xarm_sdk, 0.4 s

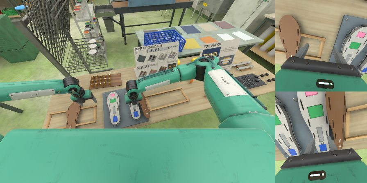R 422 28 878, 0 -1 -100, 24 -97 1, 44. L 424 359 901, 0 0 -100, 23 -97 0, 86. Base. Head 0 57. Camera 125 2 1507, 55 0 -84, 0 -100 0
right.set_servo_cartesian([422.3, 28.0, 877.7, 179.3, 0.3, 14.1])
right.set_gripper_position(339)
left.set_servo_cartesian([423.6, 358.7, 901.4, -180.0, 0.0, 13.4])
left.set_gripper_position(666)
base.move(0.0, 0.0, 0.0)
head.move(0.0, 56.8)

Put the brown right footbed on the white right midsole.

right.set_servo_cartesian([420.6, 10.6, 871.5, 159.8, -1.3, 16.0])
right.set_gripper_position(136)
left.set_servo_cartesian([423.7, 358.7, 901.3, -180.0, 0.0, 13.4])
base.move(0.1, -0.1, 0.0)
